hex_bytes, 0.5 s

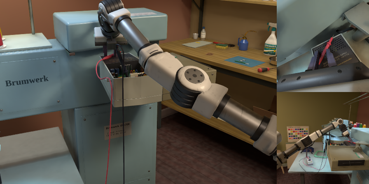R -102 311 1166, -9 79 60, 99 0 15, 25. Camera 565, 0 37 93, 100 0 0

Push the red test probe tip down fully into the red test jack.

7867C17A47F979F805DDA
